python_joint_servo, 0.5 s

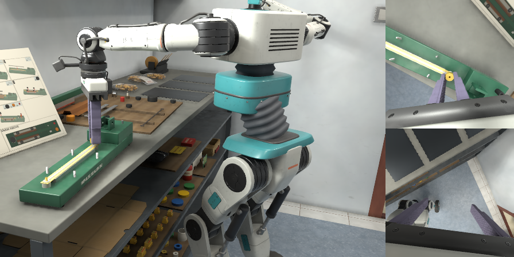R joints 107 81 -84 113 -78 109 -138, 360 -400 197, 0 0 -100, -13 -99 0, 128. L joints 83 139 -90 110 93 -85 41, 83 622 68, -1 0 -100, 94 -35 -1, 22. Torso joints 326. Base. Camera -812 1140 428, 68 -67 -30, -69 -72 5
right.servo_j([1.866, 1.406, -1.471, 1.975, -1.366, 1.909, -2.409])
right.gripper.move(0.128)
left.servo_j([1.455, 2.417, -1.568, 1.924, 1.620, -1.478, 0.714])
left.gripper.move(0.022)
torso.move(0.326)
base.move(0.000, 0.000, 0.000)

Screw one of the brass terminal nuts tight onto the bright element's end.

right.servo_j([1.858, 1.409, -1.474, 1.980, -1.372, 1.899, -2.409])
left.servo_j([1.495, 2.411, -1.591, 1.915, 1.596, -1.493, -0.371])
left.gripper.move(0.000)
torso.move(0.330)
